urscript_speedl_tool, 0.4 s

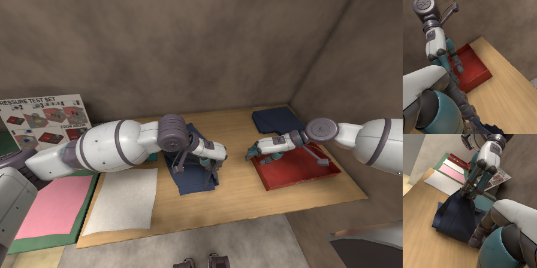R 240 543 300, -21 98 2, -97 -21 13, 30, tips 21 23 153, 22 93 155, 9 54 93. L 47 515 257, 5 100 1, -98 6 -19, 0, tips 21 -46 154, 31 -64 155, 6 -61 154. Base. Camera 695, 0 77 64, 100 0 0

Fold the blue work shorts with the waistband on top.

speedl(in_tool([0.000, 0.000, 0.000, 0.00, 0.00, 0.00]), a=5) # right
rq_move(190) # right
set_thumb([0.000, 0.000, 0.000]) # right
set_index([0.000, 0.000, 0.000]) # right
set_middle([0.000, 0.000, 0.000]) # right
speedl(in_tool([-0.003, -0.057, -0.006, 0.00, 0.00, 0.00]), a=5) # left
rq_move(255) # left
set_thumb([0.000, 0.000, 0.000]) # left
set_index([0.000, 0.000, 0.000]) # left
set_middle([0.000, 0.000, 0.000]) # left
set_base([0.000, 0.000, 0.000])
